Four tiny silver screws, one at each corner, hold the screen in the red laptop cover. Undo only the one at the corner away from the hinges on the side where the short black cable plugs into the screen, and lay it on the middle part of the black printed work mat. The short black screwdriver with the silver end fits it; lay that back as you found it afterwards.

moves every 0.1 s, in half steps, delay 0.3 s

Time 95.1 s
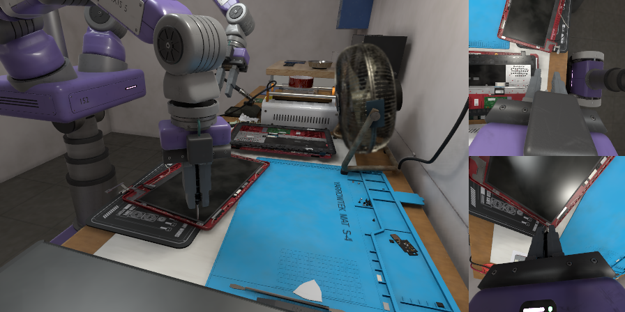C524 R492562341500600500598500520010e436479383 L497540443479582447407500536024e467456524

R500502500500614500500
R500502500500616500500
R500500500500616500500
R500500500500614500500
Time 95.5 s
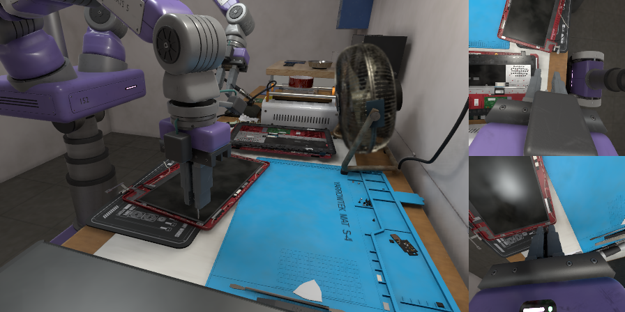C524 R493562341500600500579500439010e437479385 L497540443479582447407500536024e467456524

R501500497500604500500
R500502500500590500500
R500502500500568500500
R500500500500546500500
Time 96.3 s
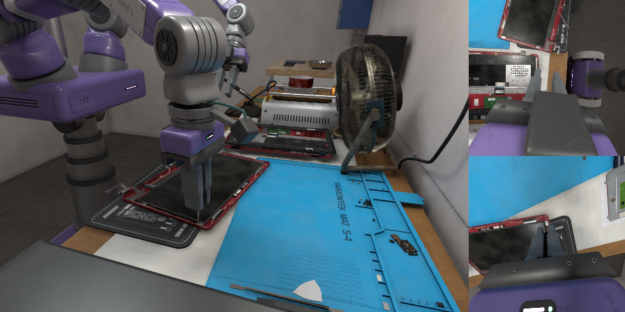C524 R493563341500600500453500412010e439480388 L497540443479582447407500536024e467456524

hold
hold
hold
hold
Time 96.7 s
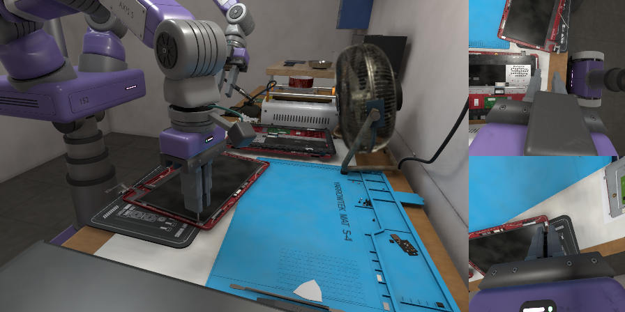C524 R493564341500600500450500413010e439481388 L497540443479582447407500536024e467456524

R500508500
R498512501500498500500
R498512501500486500500
R500514500501468502500
R500514500501446502500
R498514501500426500500
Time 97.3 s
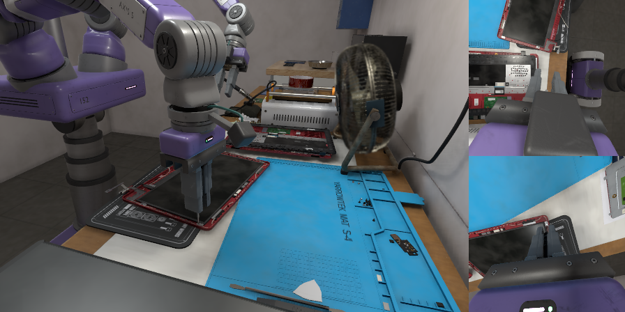C524 R493564341501600499452500412010e439481388 L497540443479582447407500536024e467456524

R498514501500406500500
R498514501501394502500
R498514501501392502500
R498514501503390501500
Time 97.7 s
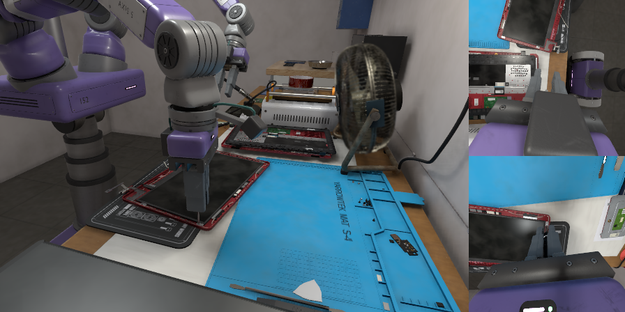C524 R493564341501600499495499400010e439481387 L497540443479582447407500536024e467456524

R498514501503390501500
R498514501501390502500
R498514501500390500500
R498514501500390500500
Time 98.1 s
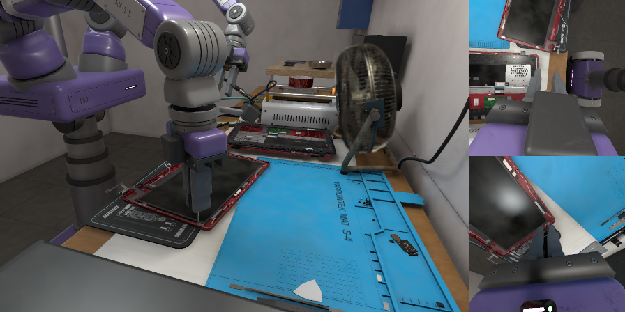C524 R493564341500600500568500427010e438480385 L497540443479582447407500536024e467456524

R497514499501390502500
R497514499501388502500
R497514499501388502500
R497514499500390500500
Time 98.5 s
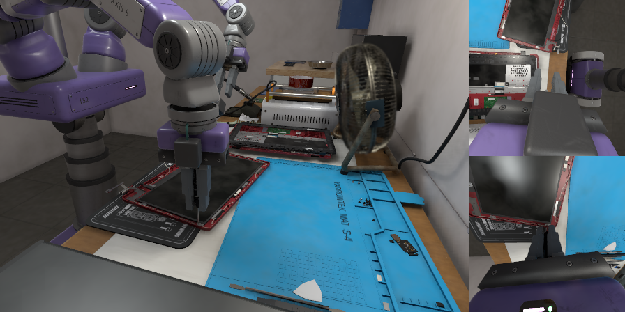C524 R493564341500600499600500498010e436479384 L497540443479582447407500536024e467456524

R499514498500390500500
R499514498501390502500
R500514500501390502500
R500514500500390500500
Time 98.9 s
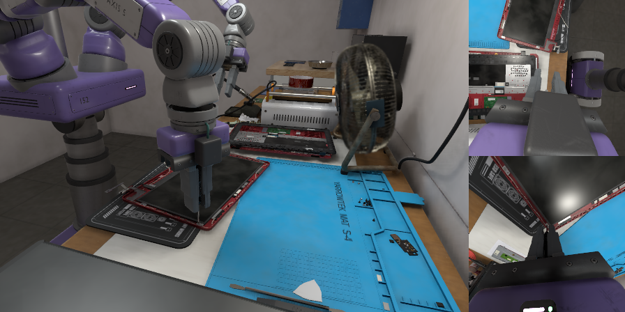C524 R492564341501600500570500571010e435480381 L497540443479582447407500536024e467456524

R500514500500390500500
R500514500500388500500
R500514500500388500500
R500514500500390500500
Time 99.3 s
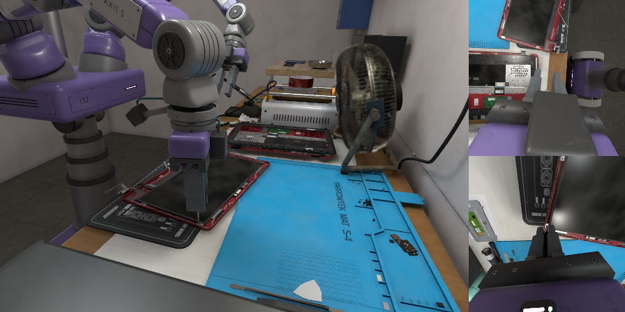C524 R492564341500600500497500600010e433480380 L497540443479582447407500536024e467456524

R500514500501390502500
R500514500501390502500
R500514500500390500500
R500514500502388499500
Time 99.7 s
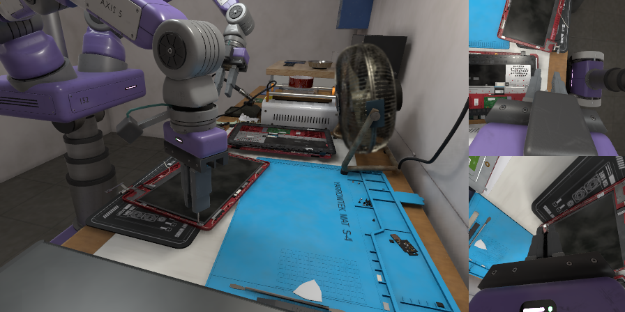C524 R492564341500600499425500566010e432481378 L497540443479582447407500536024e467456524

R500514500502388499500
R500514500500392500500
R500514500500400500500
R498514501501412502500
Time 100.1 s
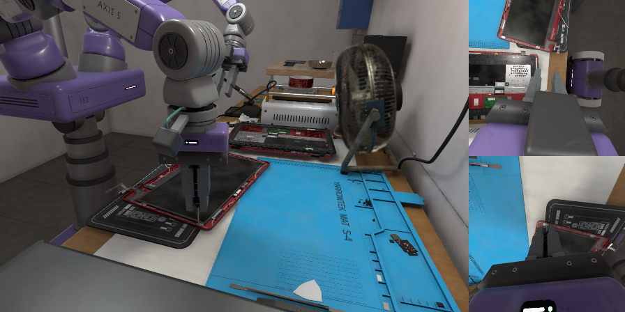C524 R493564341500600500400500491010e431482376 L497540443479582447407500536024e467456524

R498514501500434500500
R498514501500456500500
R498514501501476502500
R498514501501490502500
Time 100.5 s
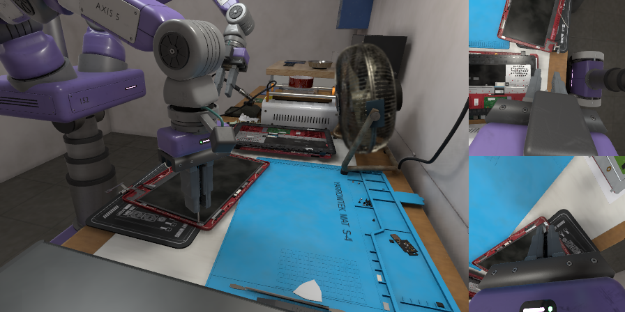C524 R493564341500600500428500430010e430483375 L497540443479582447407500536024e467456524

hold
R498514501
R498512501
R498502501
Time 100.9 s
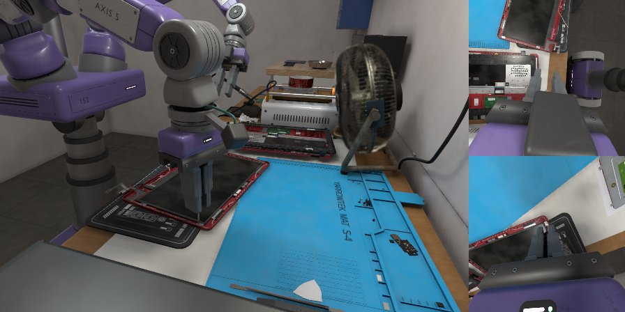C524 R493564341501600500439500421010e429483375 L497540443479582447407500536024e467456524

R498494501501502502500
R500490500500514500500
R502490499500532500500
R500496500500558500500
R500500500500580500500
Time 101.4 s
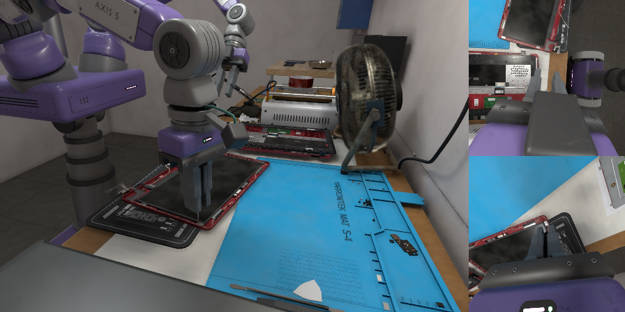C524 R492564341500600500439500421010e429482375 L497540443479582447407500536024e467456524

R500500500500598500500
R500500500500610500500
R500500500500614500500
R500500500500614500500
